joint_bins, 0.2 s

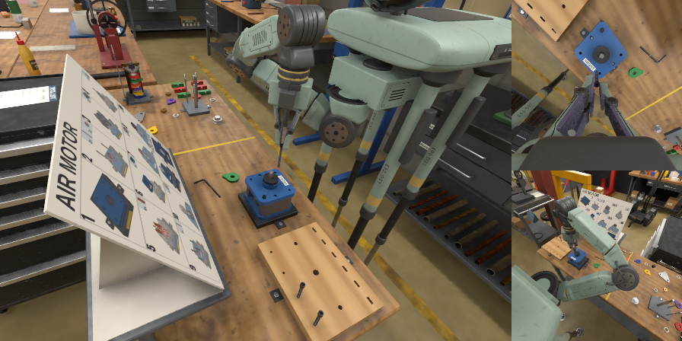R joints 55 108 -45 125 -46 112 -140, 484 63 179, 0 1 -100, 72 -69 -1, 8. Torso joints 613. Base. Camera 812 504 524, -39 -66 -64, -89 46 7

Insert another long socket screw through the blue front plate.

135 122 125 138 124 125 99 11 129 128 128 128
